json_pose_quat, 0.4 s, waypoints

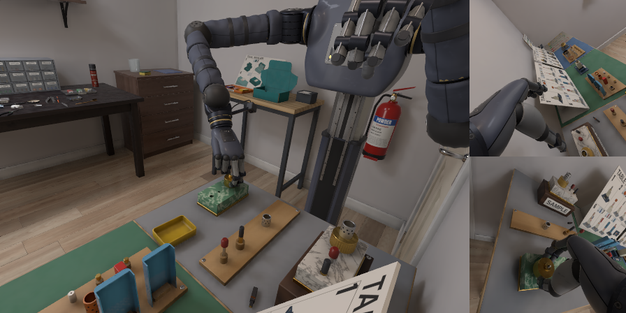R 492 -108 59, 0 0 -100, 46 89 0, 34, tips 15 22 124, 24 71 125, 6 71 125, -10 42 56, -22 42 51. L 610 165 387, 17 0 -99, -99 0 -17, 96, tips 15 12 123, 21 -106 124, 4 -106 125, -13 -107 122, -28 -104 102. Camera 940 249 404, -71 -56 -44, -64 76 7
{"right": {"position": [0.492, -0.108, 0.059], "rotation": [0.001, -0.234, -0.972, 0.000], "gripper": 0.034, "thumb": [0.015, 0.022, 0.124], "index": [0.024, 0.071, 0.125], "middle": [0.006, 0.071, 0.125], "ring": [-0.010, 0.042, 0.056], "little": [-0.022, 0.042, 0.051]}, "left": {"position": [0.610, 0.165, 0.387], "rotation": [0.062, -0.705, 0.704, -0.061], "gripper": 0.096, "thumb": [0.015, 0.012, 0.123], "index": [0.021, -0.106, 0.124], "middle": [0.004, -0.106, 0.125], "ring": [-0.013, -0.107, 0.122], "little": [-0.028, -0.104, 0.102]}}

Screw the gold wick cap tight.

{"right": {"position": [0.491, -0.107, 0.058], "rotation": [0.002, -0.454, -0.891, 0.000], "gripper": 0.019, "thumb": [0.018, 0.043, 0.118], "index": [0.023, 0.060, 0.123], "middle": [0.006, 0.062, 0.122], "little": [-0.021, 0.041, 0.052]}}
